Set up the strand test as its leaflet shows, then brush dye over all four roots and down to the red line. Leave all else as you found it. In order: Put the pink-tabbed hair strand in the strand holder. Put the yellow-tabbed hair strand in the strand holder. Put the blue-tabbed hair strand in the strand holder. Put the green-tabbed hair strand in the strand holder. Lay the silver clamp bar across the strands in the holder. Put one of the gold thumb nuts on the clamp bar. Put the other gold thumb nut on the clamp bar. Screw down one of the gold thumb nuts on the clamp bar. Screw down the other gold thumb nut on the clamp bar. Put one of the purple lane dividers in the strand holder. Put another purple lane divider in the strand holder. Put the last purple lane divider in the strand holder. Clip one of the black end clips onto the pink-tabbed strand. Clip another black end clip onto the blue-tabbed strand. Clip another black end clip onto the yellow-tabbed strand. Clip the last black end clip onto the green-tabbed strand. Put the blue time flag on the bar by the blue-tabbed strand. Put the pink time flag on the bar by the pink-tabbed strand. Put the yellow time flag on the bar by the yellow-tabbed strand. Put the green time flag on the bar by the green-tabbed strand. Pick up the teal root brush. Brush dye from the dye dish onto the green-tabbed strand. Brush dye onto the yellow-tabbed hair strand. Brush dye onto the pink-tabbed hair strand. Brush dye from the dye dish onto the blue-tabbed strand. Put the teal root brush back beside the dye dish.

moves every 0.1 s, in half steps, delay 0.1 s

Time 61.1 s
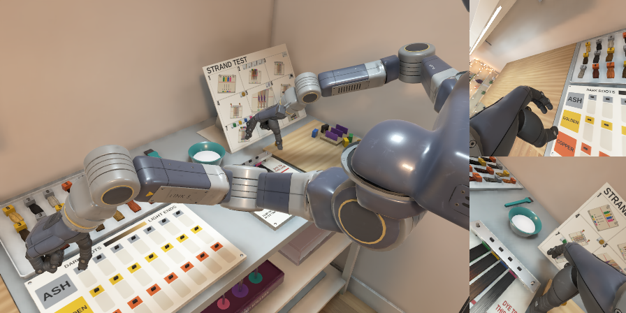C534 R530654504500600501416500553092t515494624i524601626m507601625r490541566l479539560e629584494 L431632358500600500600500498034t515477624i524429625m506429625r490460566l478461560e509618395

R549510564500478500500t500513500i500489500m500488500e546508498
R555532574498476502500t500513500i500490499m500488500e546532496
R553548570498476502500t500513500i500489500m500488500
R540542552500482500500t500508500i500488500m500488500
R523526531502488500500t500505500i500495500m500495500
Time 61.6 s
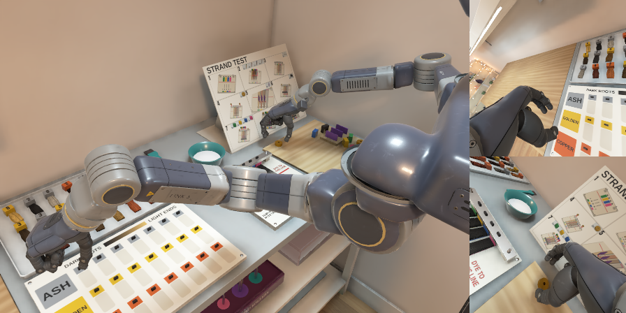C534 R542662522499600500407500536052t515515624i524583626m506581625r490541566l479539560e640592492 L431632358500600500600500498034t515477624i524429625m506429625r490460566l478461560e508619395

R513512511i500495500m500495500
Rt501500500i500499500m500499500
Rt501506499i500496499m500496499r500500499l500500499
Rt500501500i500499500m500499500r500499500l500499500
Rt500508499i500496499m500496499r500500499l500500499
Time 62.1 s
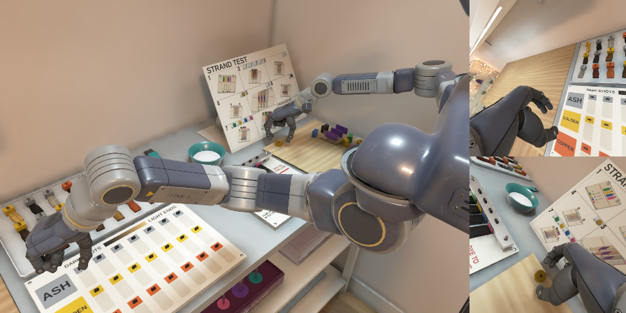C534 R544664524500600500406499533042t516520624i524577625m506576625r490540565l479539559e641594492 L431632358500600500600500498034t515477624i524429625m506429625r490460566l478461560e508619395

Rt499498501i500499501m500500501r500500501l500500501
hold
R498498496
Rt500498500
Rl500500499
